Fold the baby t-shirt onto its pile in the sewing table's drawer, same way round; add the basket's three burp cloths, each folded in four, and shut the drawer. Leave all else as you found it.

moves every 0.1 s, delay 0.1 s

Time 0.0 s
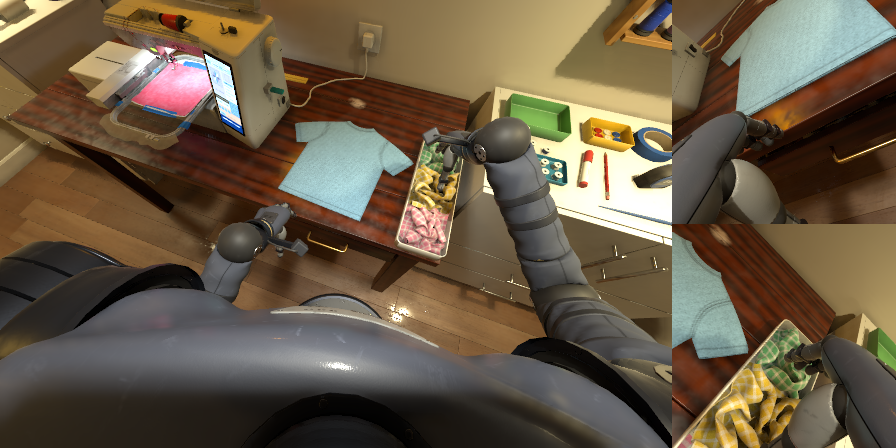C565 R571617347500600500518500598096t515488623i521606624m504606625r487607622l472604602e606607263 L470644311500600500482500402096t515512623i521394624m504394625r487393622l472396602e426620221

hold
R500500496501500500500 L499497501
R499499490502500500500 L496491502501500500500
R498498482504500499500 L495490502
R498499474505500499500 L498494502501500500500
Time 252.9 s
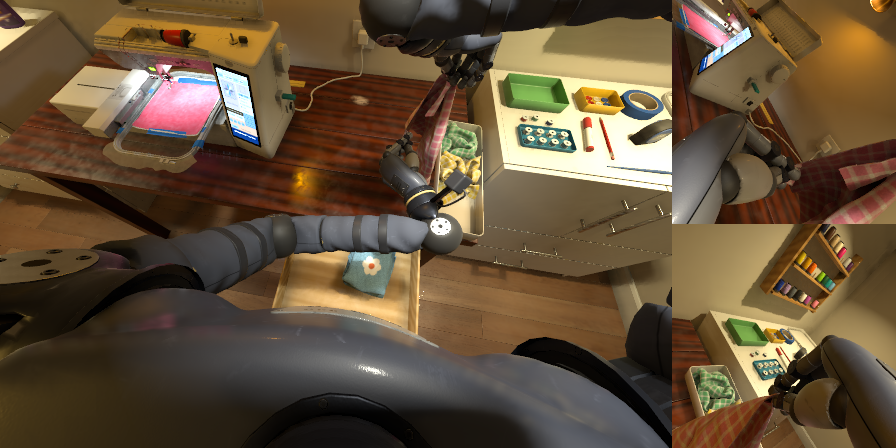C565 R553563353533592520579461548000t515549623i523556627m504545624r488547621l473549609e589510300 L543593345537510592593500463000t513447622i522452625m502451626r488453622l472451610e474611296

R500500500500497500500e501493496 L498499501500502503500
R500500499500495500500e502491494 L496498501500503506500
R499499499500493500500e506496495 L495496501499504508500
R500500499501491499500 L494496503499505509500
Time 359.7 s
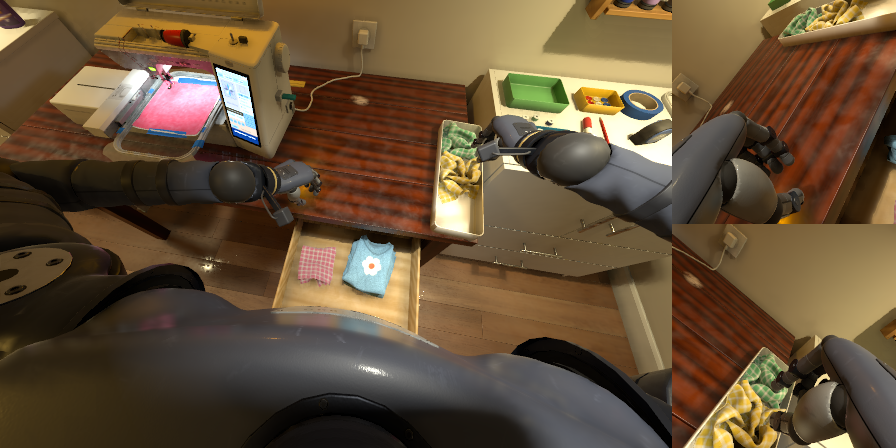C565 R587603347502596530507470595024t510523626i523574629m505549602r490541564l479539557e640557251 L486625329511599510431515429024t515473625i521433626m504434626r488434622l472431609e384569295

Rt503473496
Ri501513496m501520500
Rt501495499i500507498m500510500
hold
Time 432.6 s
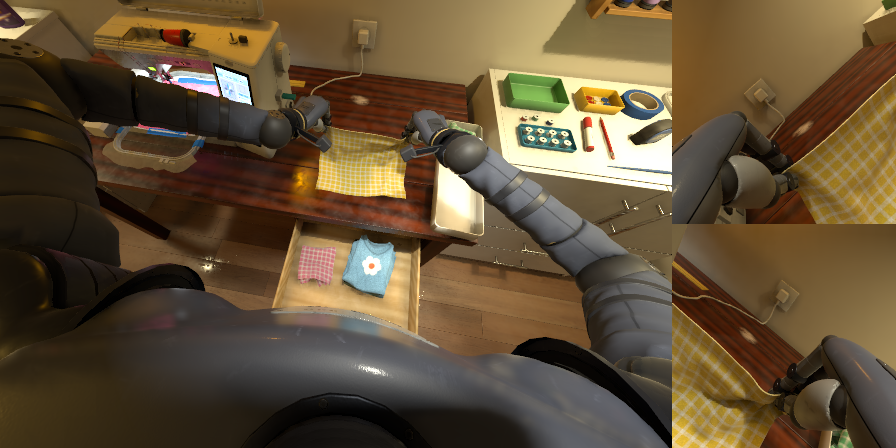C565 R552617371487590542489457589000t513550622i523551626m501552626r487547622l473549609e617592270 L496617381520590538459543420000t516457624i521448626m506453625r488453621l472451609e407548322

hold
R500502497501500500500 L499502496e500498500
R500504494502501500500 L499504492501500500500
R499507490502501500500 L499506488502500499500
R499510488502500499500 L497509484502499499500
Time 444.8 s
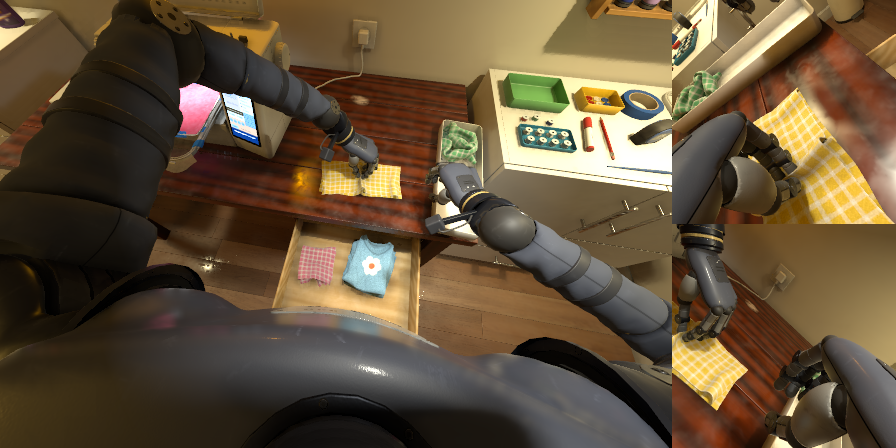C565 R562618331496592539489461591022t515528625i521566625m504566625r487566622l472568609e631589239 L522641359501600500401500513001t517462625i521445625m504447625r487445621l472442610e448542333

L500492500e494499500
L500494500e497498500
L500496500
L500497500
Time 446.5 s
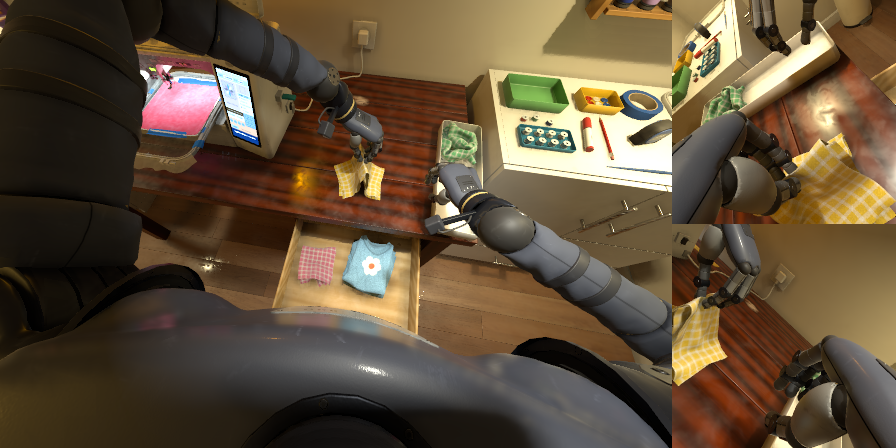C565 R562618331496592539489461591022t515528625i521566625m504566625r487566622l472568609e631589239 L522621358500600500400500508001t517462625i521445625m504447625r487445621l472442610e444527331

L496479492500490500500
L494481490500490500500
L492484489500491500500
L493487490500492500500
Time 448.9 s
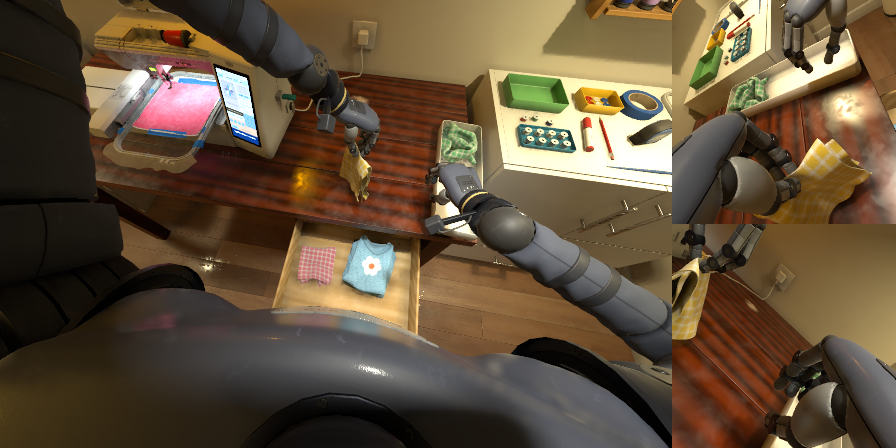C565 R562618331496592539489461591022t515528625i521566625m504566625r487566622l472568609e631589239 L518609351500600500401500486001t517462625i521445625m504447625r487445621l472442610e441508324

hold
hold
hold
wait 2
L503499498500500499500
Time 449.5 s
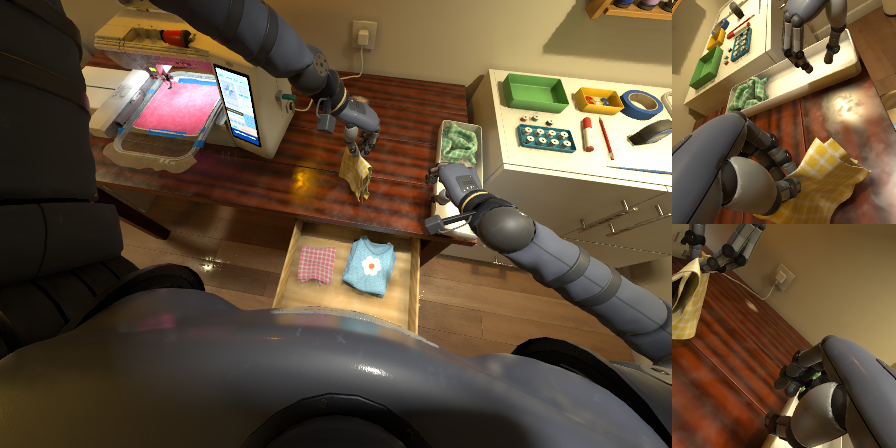C565 R562618331496592539489461591022t515528625i521566625m504566625r487566622l472568609e631589239 L518609351500600500401500486001t517462625i521445625m504447625r487445621l472442610e441508324

L505498497500499497500
L507497495500498495500
L509496493500497494500
L511495492500496493500
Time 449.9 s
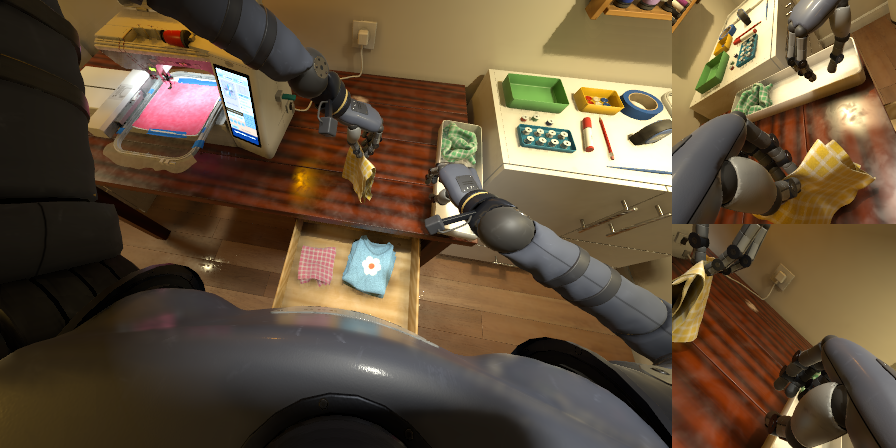C565 R562618331496592539489461591022t515528625i521566625m504566625r487566622l472568609e631589239 L521608350506600500402506483001t517462625i521445625m504447625r487445621l472442610e440509324

L513494491500496492500
L513494492500495492500
L511494492500493492500
L509494492499492493500
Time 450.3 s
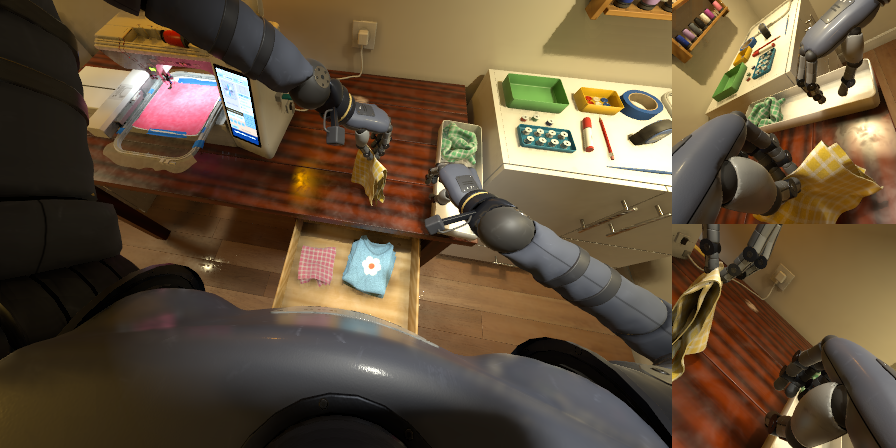C565 R562618331496592539489461591022t515528625i521566625m504566625r487566622l472568609e631589239 L527605346517599501404517476001t517462625i521445625m504447624r487445621l472442610e437511324

L506495493499492494500
L504496493500491495500
L502496492500491496500
L500497491499491498500
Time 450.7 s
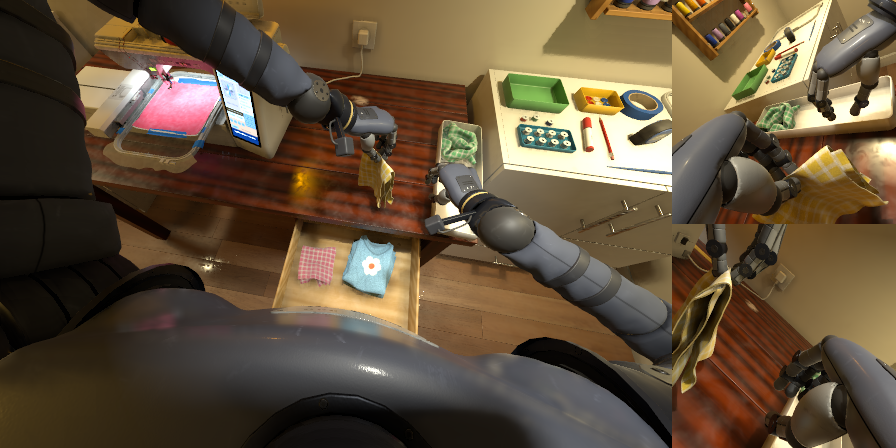C565 R562618331496592539489461591022t515528625i521566625m504566625r487566622l472568609e631589239 L529603343525597504410525463001t517462625i521446625m504447624r487445621l472442610e436511324

L497498491499490499500
L493500489498490501500
L490502488498491504500
L488503487498492506500e516479489
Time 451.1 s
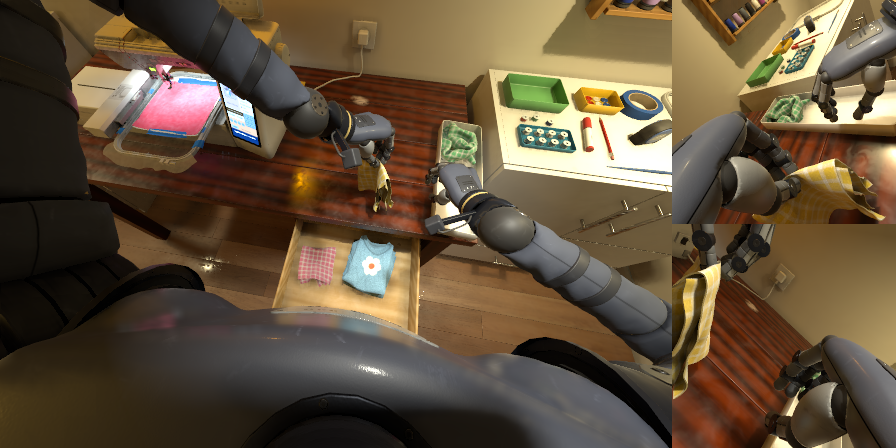C565 R562618331496592539489461591022t515528625i521566625m504566625r487566622l472568609e631589239 L527603339525597505417524450001t516462625i521446625m504447624r487445621l472442610e437507323

L485504486497493506500e516479488
L484504485496494507500e514480488
L482504484496495508500e509484490
L481505483497496509500e504488492
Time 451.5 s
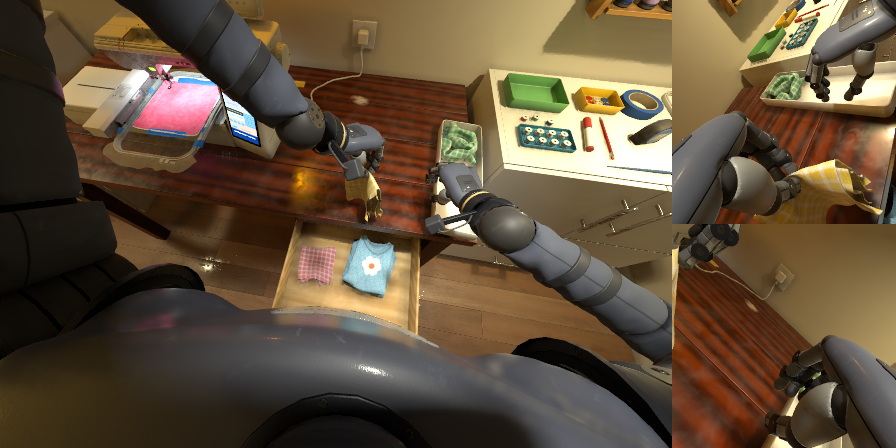C565 R562618331496592539489461591022t515528625i521566625m504566625r487566622l472568609e631589239 L520604332514599502421513440001t516462625i521446625m504447624r487445621l472442610e443498318

L480505483497497509500e502491493
L480504482496498509500e500491492
L480503481496499510500e498492493
L480504481496499509500e498494495
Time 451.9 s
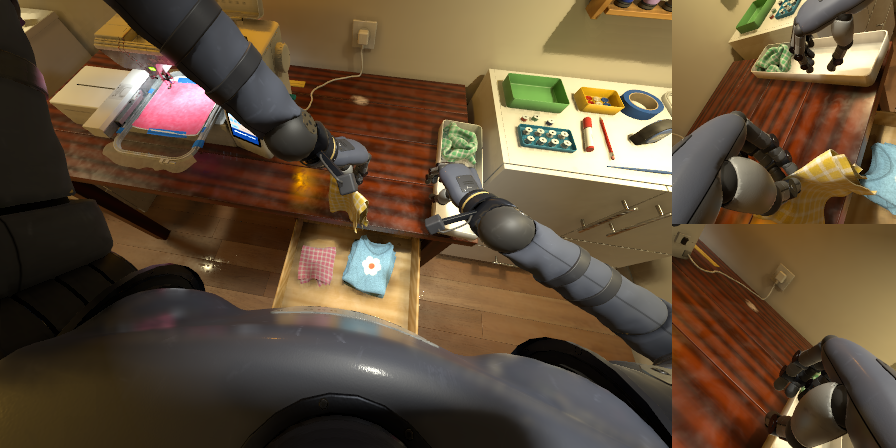C565 R562618331495592539489461591022t515528625i521566625m504566625r487566622l472568609e631589239 L511607324501600497423499437001t516462625i521446625m504447624r487445621l472442610e444494315

L481508480497498507500e497500500
L483515481498498504500e488518512
L486521483499497501500e478536523
L488526486500497500500e476549527
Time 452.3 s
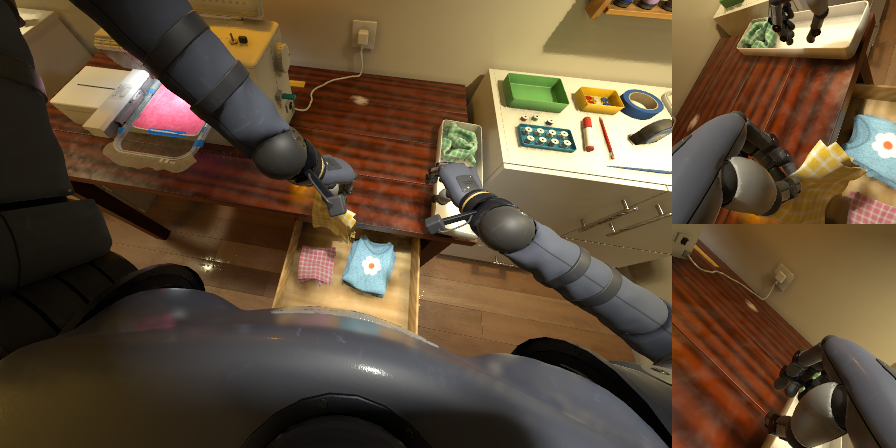C565 R562618331495592539489461591022t515528625i521566625m504566625r487566622l472568609e631589240 L502611316493600493425490435001t516462625i521446625m504447624r487445621l472442610e440496316

L489528487500497500500e479555524
L490529486500497500500e479557520
L491528486500497500500e479559514
L490527485500497500500e479556509
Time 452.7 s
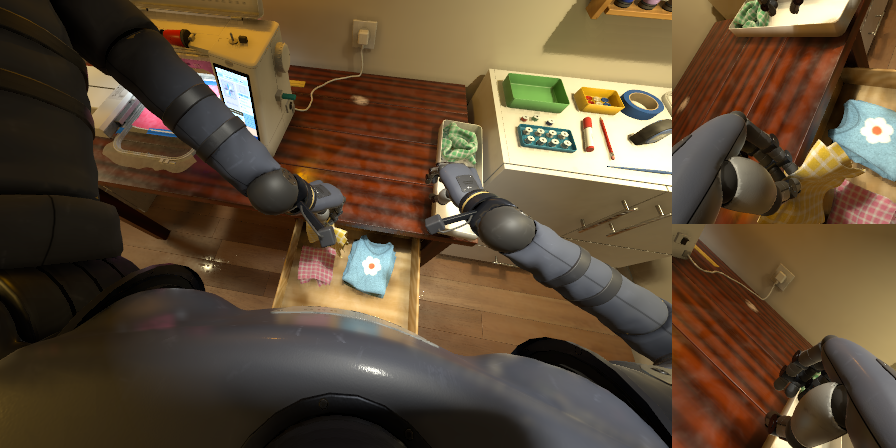C565 R562618331495592539489461591022t515528625i521566625m504566625r487566622l472568609e631589239 L498624309493599493428490431001t516462625i521446625m504447624r487445621l472442610e430519327

L488527484499497501500e479553504
L487526484498498502500e481550498
L487525484498498502500e481546494
L487525483498498502500e480546490
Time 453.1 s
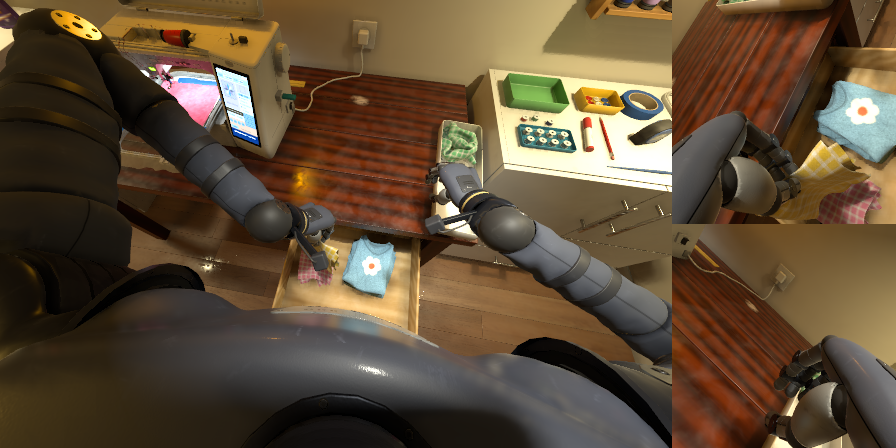C565 R562618331496592539489461591022t515528625i521566625m504566625r487566622l472568609e631589239 L493636302491599491431487428001t516462625i521446625m504447624r487445621l472442610e421543328

L487524482497498502500e479544486
L487523481497498503500e481540485
L487522479498498502500e482538482
L488521477499499501500e481538478
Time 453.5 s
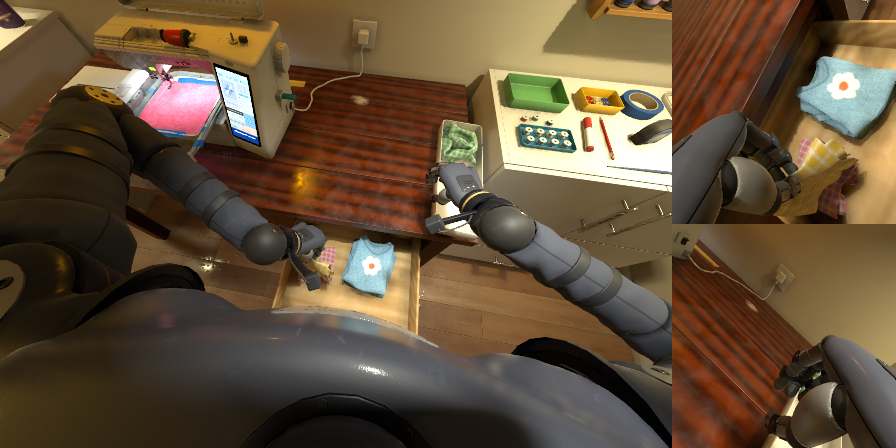C565 R562618331496592539489461591022t515528625i521566625m504566625r487566622l472568609e631589239 L487646294488598486434482427001t516462625i521446625m504447624r487445621l472442610e413563323

L488519476499499501500e480537474
L488517474e480535471
L489515474500499500500e482531470
L491512476e486524473
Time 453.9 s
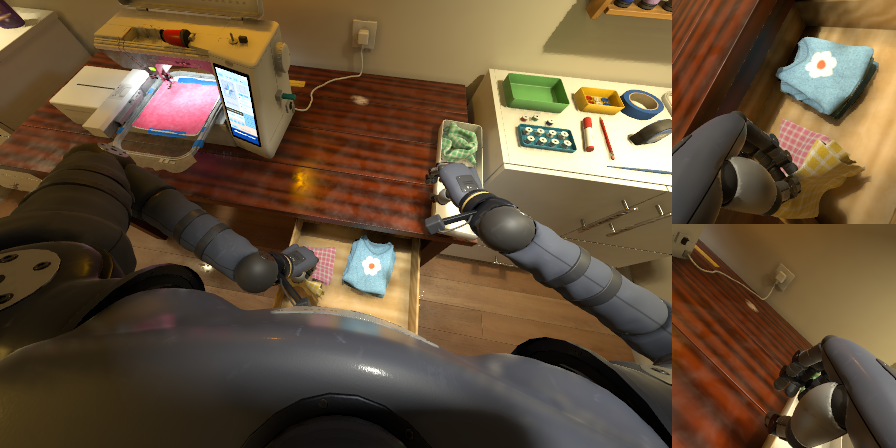C565 R562618331495592539489461591022t515528625i521566625m504566625r487566622l472568609e631589239 L482655282487598485435480426001t516462625i521446625m504447624r487445621l472442610e404579312

L492509480
L495507485
L497505489
L498502494500499500500
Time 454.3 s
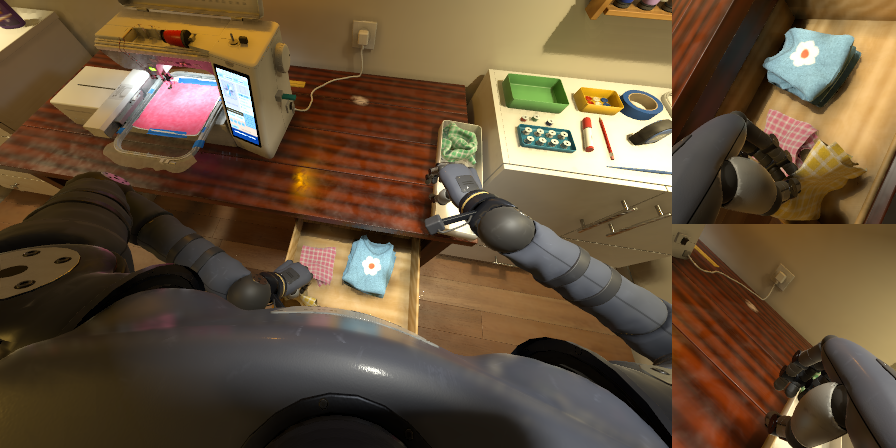C565 R562618331496592539489461591022t515528625i521566625m504566625r487566622l472568609e631589239 L479659275487598485436480426001t516462625i521446625m504447624r487445621l472442610e400587303

hold
hold
hold
hold
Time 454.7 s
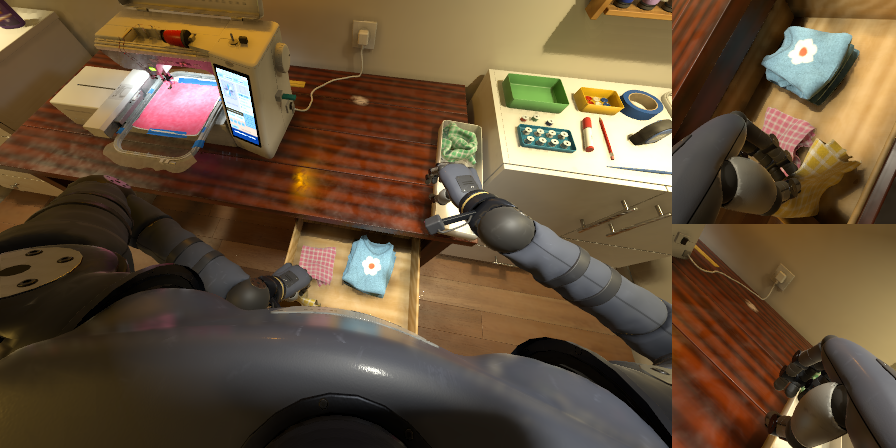C565 R562618331496592539489461591022t515528625i521566625m504566625r487566622l472568609e631589239 L478659273487598485436480425001t516462625i521446625m504447624r487445621l472442610e400588302

hold
hold
hold
hold
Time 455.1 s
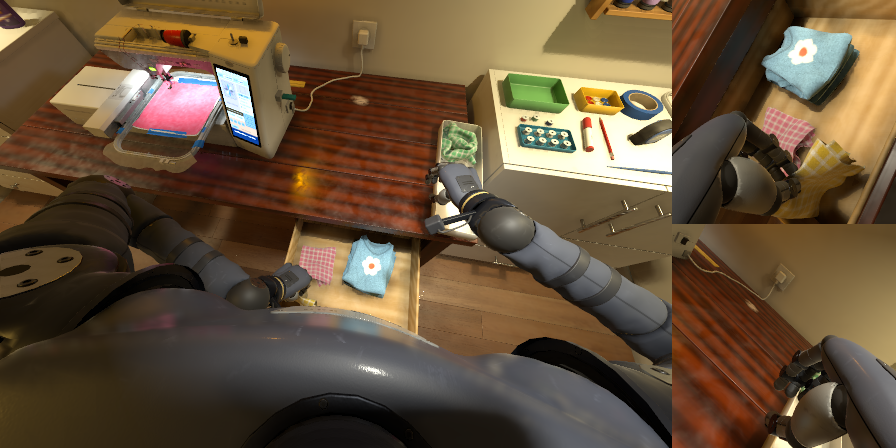C565 R562618331496592539489461591022t515528625i521566625m504566625r487566622l472568609e631589239 L478659273487598485436480425001t516462625i521446625m504447624r487445621l472442610e400588302

hold
hold
hold
hold
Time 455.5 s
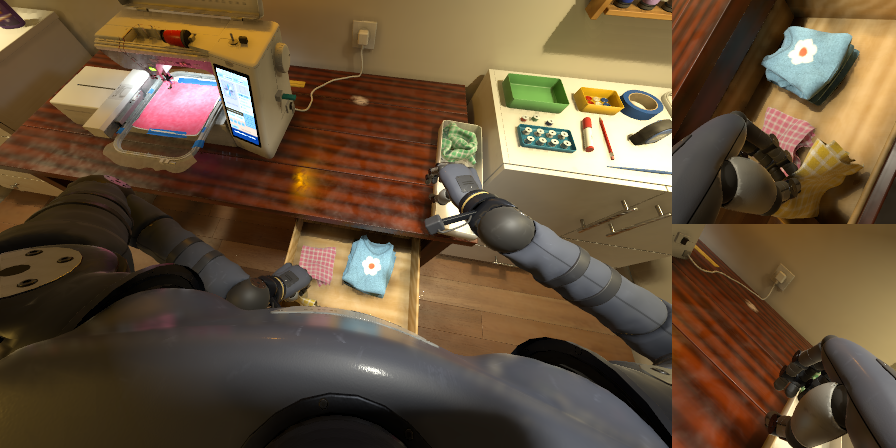C565 R562618331496592539489461591022t515528625i521566625m504566625r487566622l472568609e631589239 L478659273487598485436480425001t516462625i521446625m504447624r487445621l472442610e400588302

hold
hold
hold
hold
hold
